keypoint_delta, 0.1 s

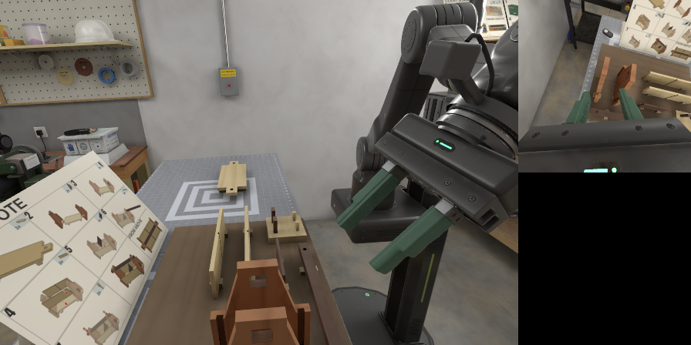R 99 166 221, -66 75 -5, -30 -21 93, 46. Base. Camera 453, -2 38 93, 100 5 0

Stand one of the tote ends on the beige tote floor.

R475511490493495503511509501 B500500500
